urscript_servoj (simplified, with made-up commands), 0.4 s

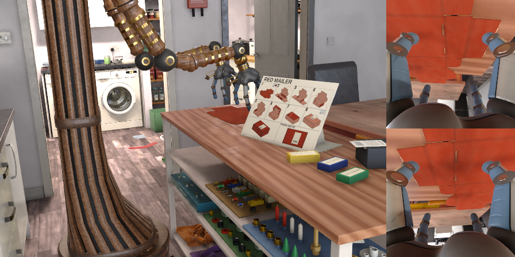R joints -19 26 3 72 -3 -77 -33, 809 -35 116, 35 7 -93, 61 74 29, 190, tips 0 -105 179, 105 0 179, 0 105 179, -105 0 179. L joints 0 18 1 84 0 -83 -38, 772 245 115, 33 -1 -94, -75 60 -27, 190, tips 0 105 179, 105 0 179, 0 -105 179, -104 0 179. Torso joints 631. Base. Camera -42 -2086 512, 23 94 -24, 97 -25 -5
right: servoj([-0.3251, 0.4576, 0.0574, 1.2559, -0.0505, -1.3380, -0.5789])
right: rq_move(7)
right: set_thumb([0.000, -0.105, 0.179])
right: set_index([0.105, 0.000, 0.179])
right: set_middle([0.000, 0.105, 0.179])
right: set_ring([-0.105, 0.000, 0.179])
left: servoj([0.0019, 0.3210, 0.0097, 1.4672, 0.0078, -1.4458, -0.6618])
left: rq_move(7)
left: set_thumb([0.000, 0.105, 0.179])
left: set_index([0.105, 0.000, 0.179])
left: set_middle([0.000, -0.105, 0.179])
left: set_ring([-0.104, 0.000, 0.179])
set_torso([0.631])
set_base([0.000, 0.000, 0.0000])

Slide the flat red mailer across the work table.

right: servoj([-0.3143, 0.4950, 0.0504, 1.1617, -0.0335, -1.2658, -0.6226])
right: rq_move(8)
right: set_index([0.104, 0.000, 0.179])
right: set_middle([0.000, 0.104, 0.179])
right: set_ring([-0.104, 0.000, 0.179])
left: servoj([-0.0039, 0.3338, 0.0054, 1.4064, 0.0020, -1.3486, -0.6535])
left: set_index([0.104, 0.000, 0.179])
left: set_middle([0.000, -0.104, 0.179])
set_base([0.000, 0.000, 0.0001])
